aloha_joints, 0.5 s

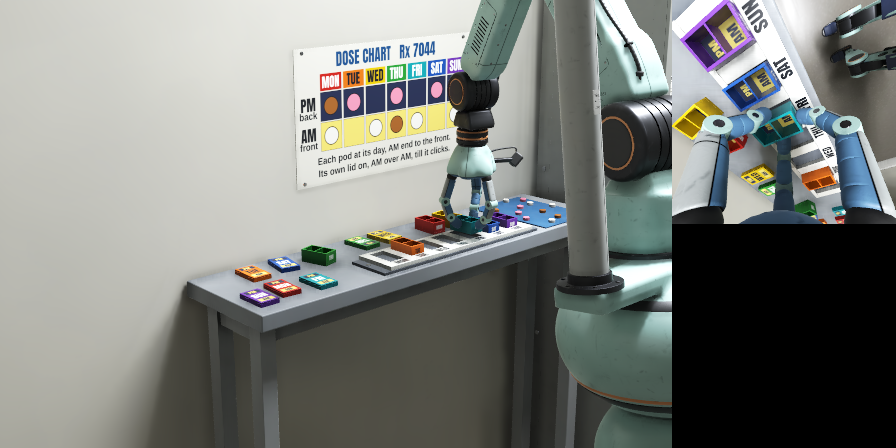R joints 11 24 119 3 30 -134, 402 -82 895, 0 0 -100, -52 86 0, 32, tips 0 -25 146, 20 12 146, -21 12 147. Torso joints 280. Base. Camera -861 1261 1416, 75 -60 -28, -63 -78 -2
[0.192, 0.416, 2.073, 0.047, 0.518, -2.344, 0.23, 0.000, -0.025, 0.146, 0.020, 0.012, 0.146, -0.021, 0.012, 0.147, 0.280, 0.000, 0.000, 0.000]

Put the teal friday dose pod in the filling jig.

[0.190, 0.445, 2.071, 0.049, 0.491, -2.344, 0.12, 0.000, -0.016, 0.143, 0.014, 0.007, 0.142, -0.011, 0.004, 0.142, 0.280, 0.000, 0.000, 0.000]
